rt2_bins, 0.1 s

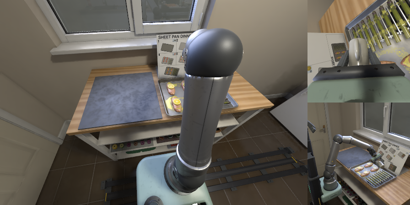R 549 -249 98, 23 -58 -78, -86 25 -45, 55. Base. Head -8 51. Camera 8 139 518, 63 -9 -77, -15 -99 0

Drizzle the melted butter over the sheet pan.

0 127 117 128 140 120 124 151 128 128 128 128 128
